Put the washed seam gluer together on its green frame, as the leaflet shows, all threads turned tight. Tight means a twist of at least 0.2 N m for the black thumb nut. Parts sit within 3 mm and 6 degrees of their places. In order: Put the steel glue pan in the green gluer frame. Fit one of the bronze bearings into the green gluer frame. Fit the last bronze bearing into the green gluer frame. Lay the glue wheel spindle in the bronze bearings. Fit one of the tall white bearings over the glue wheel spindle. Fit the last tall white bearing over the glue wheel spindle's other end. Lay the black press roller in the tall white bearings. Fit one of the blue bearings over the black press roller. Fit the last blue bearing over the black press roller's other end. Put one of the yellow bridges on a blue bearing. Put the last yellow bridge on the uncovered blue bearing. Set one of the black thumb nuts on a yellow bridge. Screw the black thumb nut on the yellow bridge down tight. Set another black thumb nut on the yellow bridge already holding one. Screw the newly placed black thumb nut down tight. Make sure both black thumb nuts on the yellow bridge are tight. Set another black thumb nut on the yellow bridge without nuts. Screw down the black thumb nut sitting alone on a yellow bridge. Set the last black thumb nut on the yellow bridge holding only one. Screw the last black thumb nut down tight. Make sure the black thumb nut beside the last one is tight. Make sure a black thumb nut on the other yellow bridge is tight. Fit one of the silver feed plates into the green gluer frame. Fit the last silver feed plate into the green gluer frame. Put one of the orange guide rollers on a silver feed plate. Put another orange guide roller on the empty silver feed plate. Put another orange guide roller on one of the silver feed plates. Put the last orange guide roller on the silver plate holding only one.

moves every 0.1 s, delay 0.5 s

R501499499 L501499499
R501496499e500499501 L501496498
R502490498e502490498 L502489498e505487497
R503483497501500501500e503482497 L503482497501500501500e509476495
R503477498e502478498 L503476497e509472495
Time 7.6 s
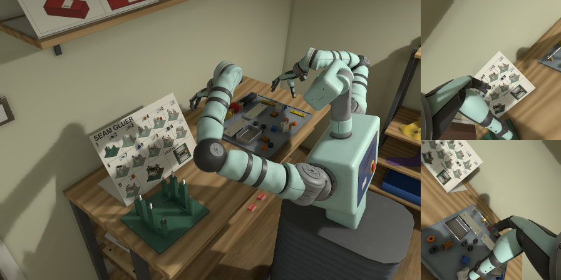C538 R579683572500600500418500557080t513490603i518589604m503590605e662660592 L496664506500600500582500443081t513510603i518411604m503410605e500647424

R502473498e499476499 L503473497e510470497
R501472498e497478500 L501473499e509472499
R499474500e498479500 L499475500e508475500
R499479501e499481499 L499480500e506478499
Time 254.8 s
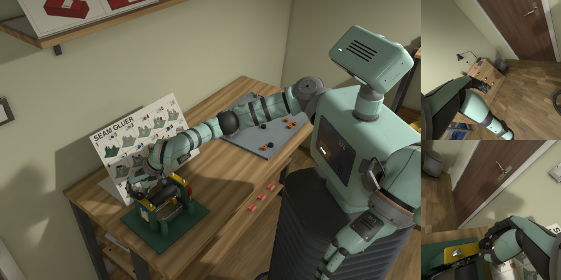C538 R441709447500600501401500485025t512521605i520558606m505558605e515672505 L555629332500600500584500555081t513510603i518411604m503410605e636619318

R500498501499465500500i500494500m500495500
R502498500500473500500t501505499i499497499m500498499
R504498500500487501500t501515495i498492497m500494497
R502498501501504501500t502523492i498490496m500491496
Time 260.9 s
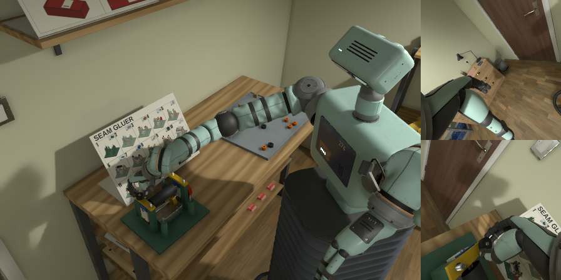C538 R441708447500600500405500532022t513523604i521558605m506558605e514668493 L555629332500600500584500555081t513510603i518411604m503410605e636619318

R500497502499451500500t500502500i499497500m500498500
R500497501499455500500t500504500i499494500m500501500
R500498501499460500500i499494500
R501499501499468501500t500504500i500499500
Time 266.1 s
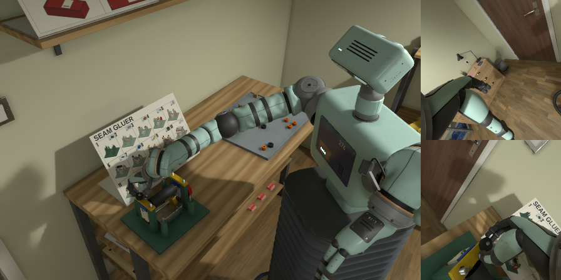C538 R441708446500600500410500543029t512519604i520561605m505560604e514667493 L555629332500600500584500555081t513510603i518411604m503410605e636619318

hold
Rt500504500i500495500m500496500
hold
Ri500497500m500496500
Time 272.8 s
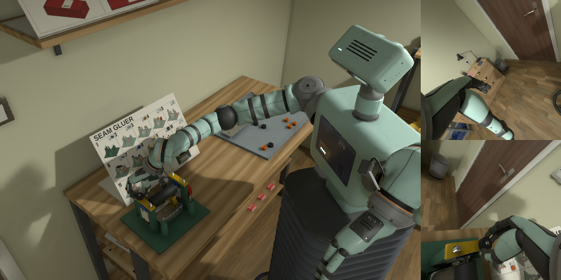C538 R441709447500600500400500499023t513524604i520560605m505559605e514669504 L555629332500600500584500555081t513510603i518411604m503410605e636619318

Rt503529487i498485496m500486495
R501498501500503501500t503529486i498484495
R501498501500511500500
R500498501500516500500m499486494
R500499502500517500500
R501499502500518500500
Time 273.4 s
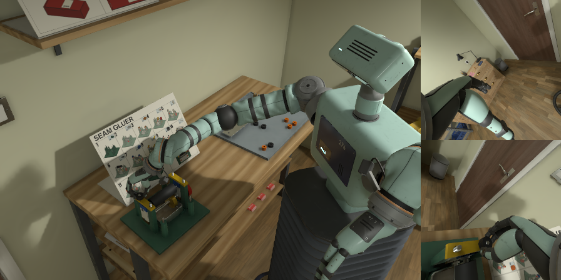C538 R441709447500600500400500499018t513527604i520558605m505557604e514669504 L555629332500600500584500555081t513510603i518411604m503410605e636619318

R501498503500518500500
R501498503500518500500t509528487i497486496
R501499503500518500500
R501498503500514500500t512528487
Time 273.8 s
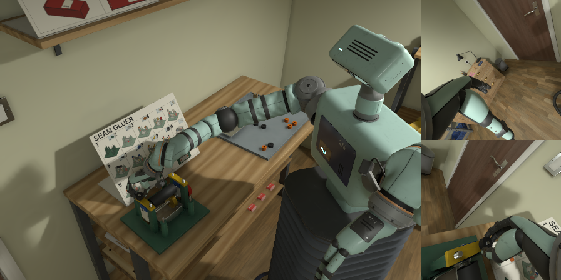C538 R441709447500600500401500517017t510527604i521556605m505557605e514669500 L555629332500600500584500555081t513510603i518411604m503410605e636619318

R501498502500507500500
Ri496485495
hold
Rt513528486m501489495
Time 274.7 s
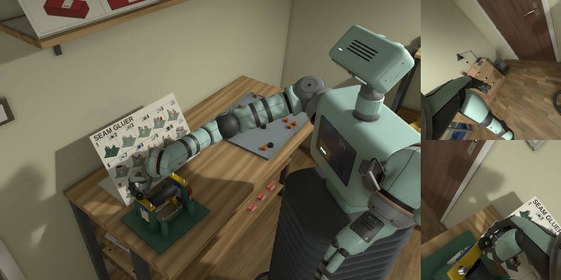C538 R441709447500600500414500551015t508528603i521557605m504555604e514667489 L555629332500600500584500555081t513510603i518411604m503410605e636619318

Rt513528486i497483494
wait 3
Rt514528485
hold
hold
R501499501500500500500
hold
Rt515528486
hold
R501499501500500500500
hold
hold
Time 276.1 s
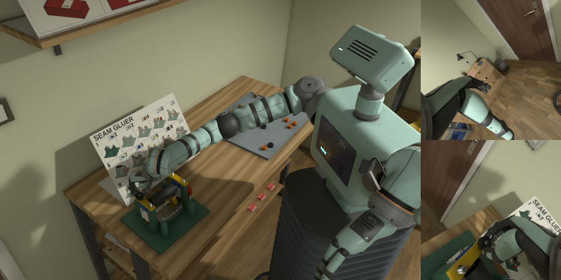C538 R441709447500600500414500550015t510528603i521557605m506555604e514668489 L555629332500600500584500555081t513510603i518411604m503410605e636619318

hold
Rt511522491i497486496m499492497
Rt504508498i499495499m500497499
Rt500499500i500501500m500501500
Rt500499500i500501500m500502500
Rt501498500i500502500m500502500
Ri500502500m500502500
Rt502494500i500505500m500505500
Rt503492501i499503500m500505501
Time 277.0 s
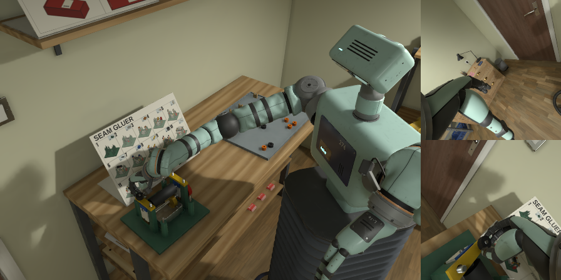C538 R441709447500600500413500550017t510526604i521558605m505555604e514668490 L555629332500600500584500555081t513510603i518411604m503410605e636619318

Rt502494501i499501500
R501498502i499498500m500500501
R501498502500498500500
R500498501500486500500
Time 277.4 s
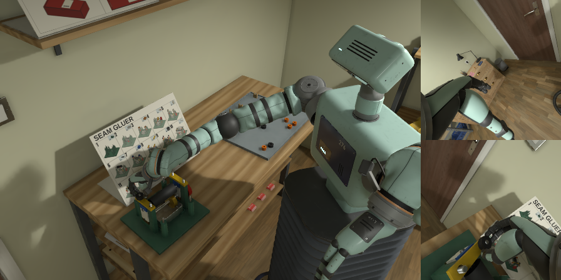C538 R441709447500600500413500550024t510523604i521561606m505558604e514668489 L555629332500600500584500555081t513510603i518411604m503410605e636619318

R500498500499472500500
R501498501499466500500t500501500i500499500
R501498502499468500500
R501498502500480500500
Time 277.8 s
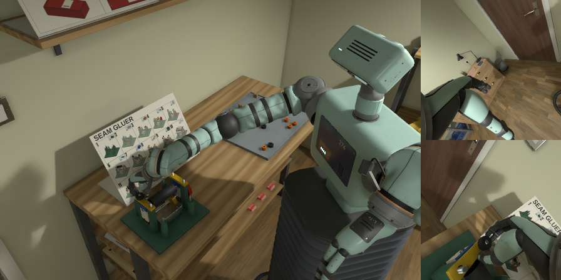C538 R441709447500600500413500549031t512517605i520562606m505561605e514668490 L555629332500600500584500555081t513510603i518411604m503410605e636619318

hold
hold
R501498501499500500500t500504500i500496500m500497500
Rt500506500i500494500m500495500
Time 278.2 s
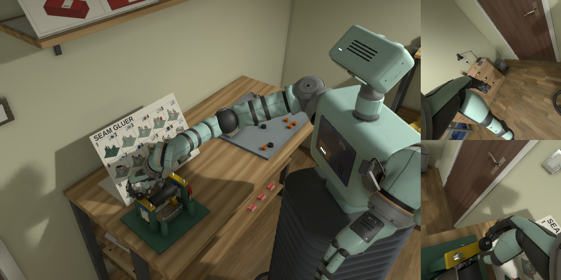C538 R441709447500600500400500506030t512518605i520561606m505561605e514670502 L555629332500600500584500555081t513510603i518411604m503410605e636619318

Rt500506500i500494500m500495500
R501499501t500505500i499500500m500499500
Rt500505500m500501500
Rt501507498i499493498m500496498
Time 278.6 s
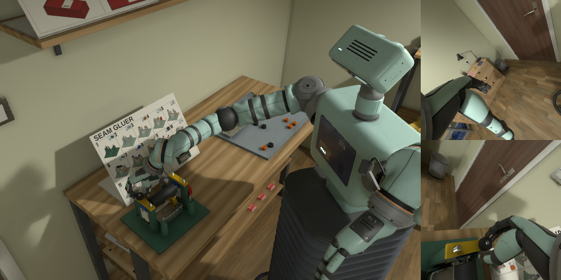C538 R441708447500600500400500499028t512519605i520560606m505560605e514670503 L555629332500600500584500555081t513510603i518411604m503410605e636619318

Rt502518493i499486496m500489496
Rt503527488i498480494m499483494
R501499501500501500500t504529486i497480493m499484493
R501498501500507500500
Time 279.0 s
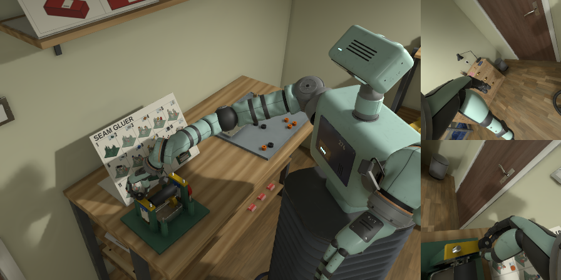C538 R441708447500600500400500499021t512524605i520559606m505558606e514670503 L555629332500600500584500555081t513510603i518411604m503410605e636619318

R502498501500514500500i496482494
R501498501500517500500
R501499502500518500500
R502499502500518500500
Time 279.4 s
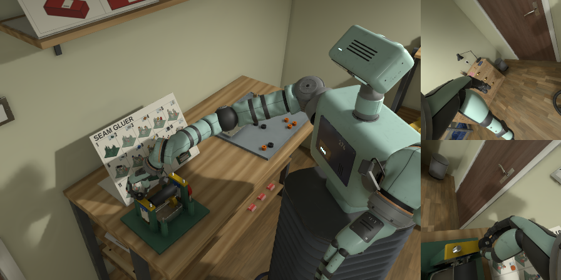C538 R441709447500600500400500500017t513526604i521556605m505555605e514670503 L555629332500600500584500555081t513510603i518411604m503410605e636619318

R502499503500518500500
R502498504500518500500t510529487i497483494m499483493
R502498504500517500500e499492482
R502499504501511500500t513528487
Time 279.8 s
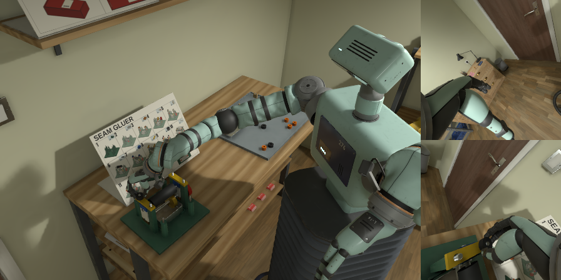C538 R441709446500600500403500524016t509526604i521555606m505556605e514669497 L555629332500600500584500555081t513510603i518411604m503410605e636619318

Rt514529487
hold
Rt514529486i495482493m500487494
hold
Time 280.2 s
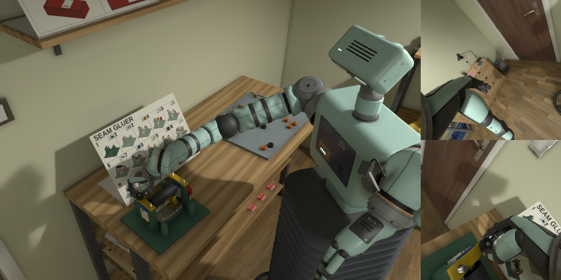C538 R441709446500600499411500545015t505527603i522554605m505556605e514669492 L555629331500600500584500555081t513510603i518411604m503410605e636619318

hold
hold
hold
hold
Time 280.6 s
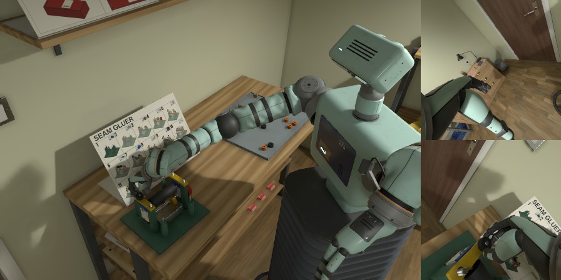C538 R441709447499600500414499551014t508527604i522555606m504553605e514667489 L555629332500600500584500555081t513510603i518411604m503410605e636619318

Rt515529485m500488494
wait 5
Rt515530485i496480492
Rt512523491i496485495m500491496
Rt505508498i498495499m500497499
Rt500499500i499501500m500501500
Rt500499500i500501500m500501500
Rt501499500i500502500m500502500
R502498501t501498500i500502500m500502500
Rt502494500i500505499m500506500
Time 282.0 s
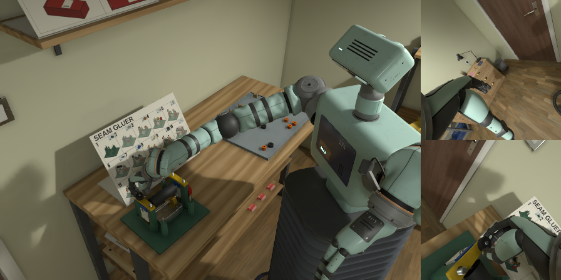C538 R441709447500600500414499551016t509526604i521556606m505553605e514667489 L555629332500600500584500555081t513510603i518411604m503410605e636619318

Rt503493500i499505499m500507500
Rt503495500i499502499m500505500
Rt503498501i499499500m501500500
R501499502500497500500
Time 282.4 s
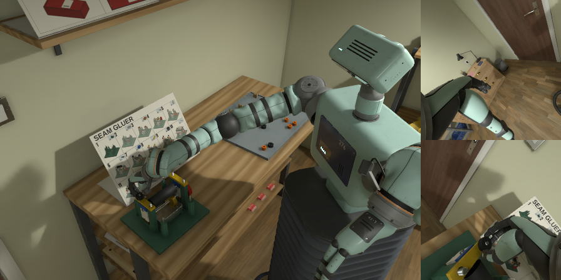C538 R441709447500600500414500551020t508524604i522558606m505556605e514667489 L555629332500600500584500555081t513510603i518411604m503410605e636619318

R500499502499485500500
R500498502499472500500
R501498502500466500500
R502498502500467500500
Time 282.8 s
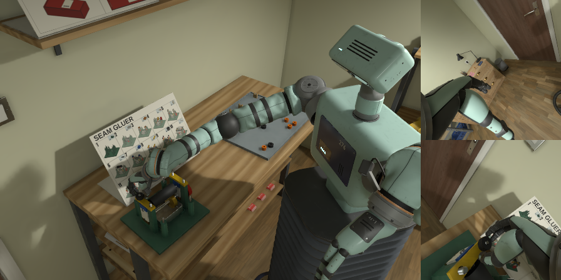C538 R441709447500600500414500551032t511518604i521562605m505563605e514667489 L555629332500600500584500555081t513510603i518411604m503410605e636619318

R501498501499480500500
R501498500499493500500
hold
Rt500504500i500497500m500498500
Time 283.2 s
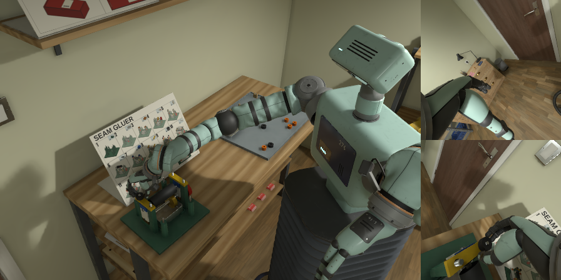C538 R441709447500600500402500518030t512518605i520561605m506561605e514669499 L555629332500600500584500555081t513510603i518411604m503410605e636618318

Rt500506500i500495500m500496500
Rt500506500i500495500m500495500
Rt500505500i499500500m500498500
Rt500505500m500501500
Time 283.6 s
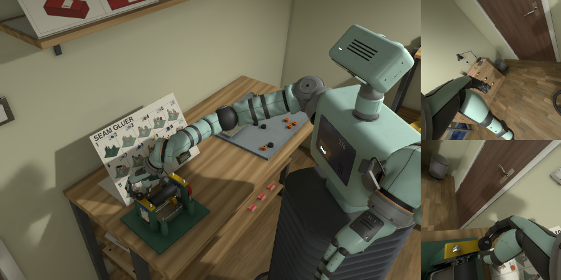C538 R441709447500600500400500499030t512518605i520561605m506561605e514669503 L555629332500600500584500555081t513510603i518411604m503410605e636619318

Rt501505498i499495499m500497499
Rt502516494i499488497m499490497
Rt503526488i498483495m499485494
R501498501500501500500t503529487i498482494m499484493
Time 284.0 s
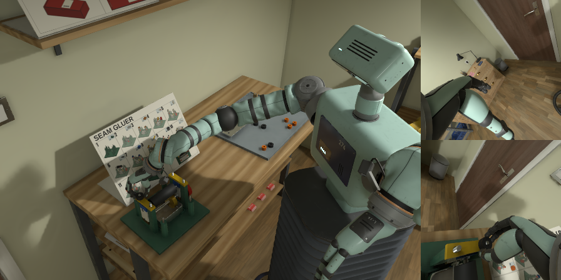C538 R441709447500600500400500499022t513523605i521558606m506558605e514669503 L555629332500600500584500555081t513510603i518411604m503410605e636619318

R501498501500508500500
R501498502500514500500
R501498502500517500500
R501498502500518500500
R501498502500518500500
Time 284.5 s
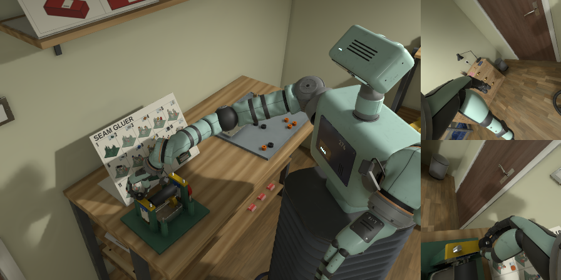C538 R441709447500600500400500500017t513526604i520557605m505556605e514670503 L555629332500600500584500555081t513510603i518411604m503410605e636619318

R502498503500518500500t508529487
R502498503500517500500
R502498503500516500500
R502498503501511500500t512528487
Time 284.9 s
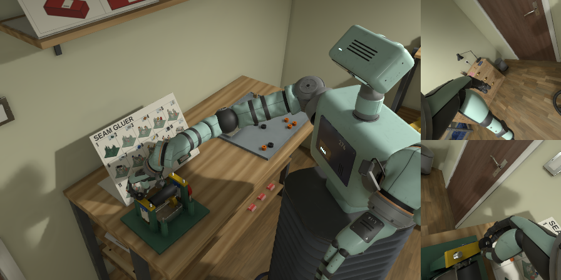C538 R441709447500600500402500521016t510526604i522555605m505556605e514669497 L555629332500600500584500555081t513510603i518411604m503410605e636619318

hold
hold
Rt513528486i495484494m500487494
hold
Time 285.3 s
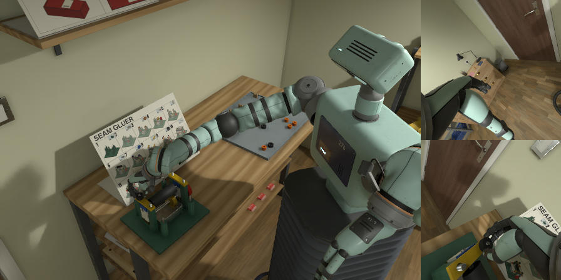C538 R441709446500600499411500545015t506527603i522554605m505556605e514668490 L555629332500600500584500555081t513510603i518411604m503410605e636618318

hold
hold
R501498501
Rt513528486
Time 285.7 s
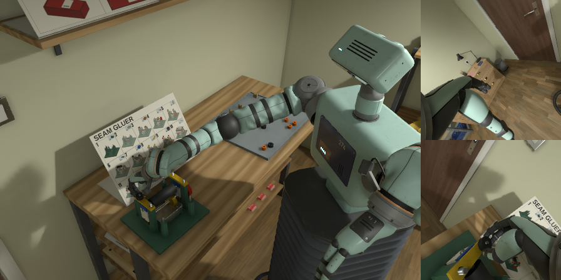C538 R441709447500600500414500551015t507528603i522555605m505555604e515668489 L555629332500600500584500555081t513510603i518411604m503410605e636619318

hold
hold
Rt514529486i497482493
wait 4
Rt511523490i496486495m499491496
Rt504508498i498495499m499497499
Rt500499500i500501500m500501500
Rt500499500
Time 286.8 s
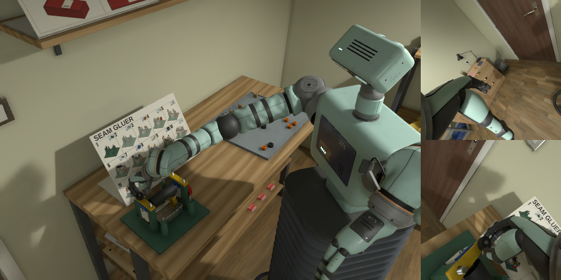C538 R441709447500600501414500551015t509527604i522556605m506554604e515668489 L555629332500600500584500555081t513510603i518411604m503410605e636619318

Rt501499500i500502500m501502500
Rt501498500i500502500m500502500
Rt502493500i500505500m500505500
Rt504492500i499504500m500506500
Rt503495500i498502500m500504500
Ri498499500m499500501
R501499502499498500500t501500501
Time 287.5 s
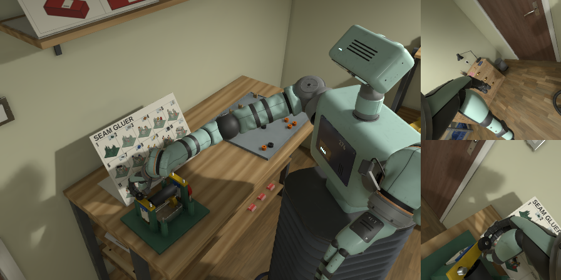C538 R441709447500600500414500551020t508525604i522558605m506556605e515668488 L555629332500600500584500555081t513510603i518411604m503410605e636619318

R501499502499485500500e497500518
R501498501500472500500
R501498502500466500500
R501498503499467500500
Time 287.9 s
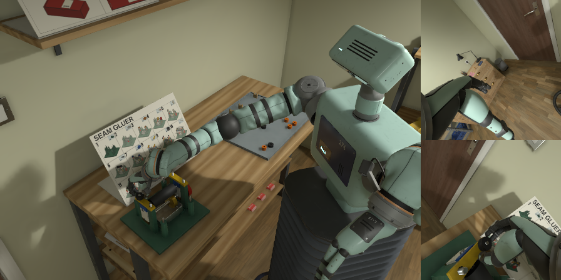C538 R441709447500600500414500551032t512517604i521562605m506562605e514668488 L555629332500600500584500555081t513510603i518411604m503410605e636619318

R501498502499479500500
hold
hold
R501498500500500500500t500504500i500497500m500496500
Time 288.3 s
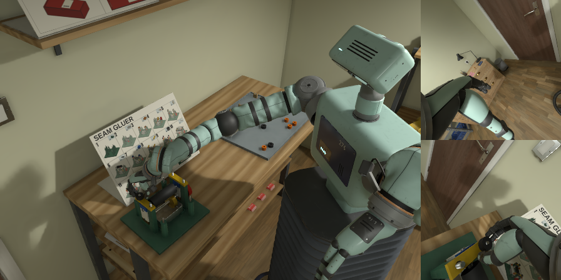C538 R441709447500600500403500525030t512517605i520561605m505561606e514669499 L555629332500600500584500555081t513510603i518411604m503410605e636619318

Rt500506500i500495500m500494500
Rt500506500i500495500m500494500
Rt500506500i500500499m500499500
Rt500505500i500501500m500500499
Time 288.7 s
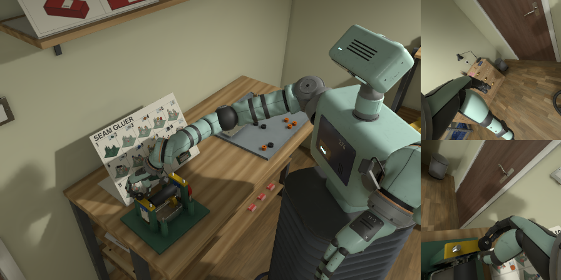C538 R441709447500600500400500499030t512518605i520561605m505561606e514669503 L555629332500600500584500555081t513510603i518411604m503410605e636619318

Rt501506498i499496499m500495498
Rt502517494i499489498m500488496
Rt503526488i498483495m499483493
R501499501500501500500t503529486i498482494m499483492
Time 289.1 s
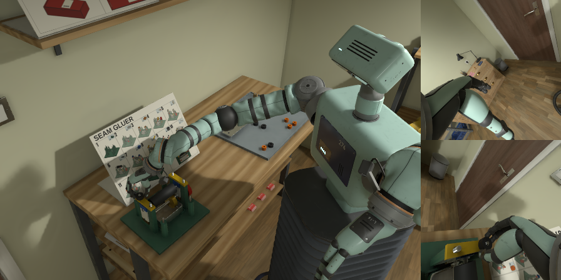C538 R441709447500600500400500499021t512523605i520558606m505557606e514669503 L555629332500600500584500555081t513510603i518411604m503410605e636619318

R501499501500508500500t503529486
R501498502500514500500
R501498502500517500500
R501498501500518500500
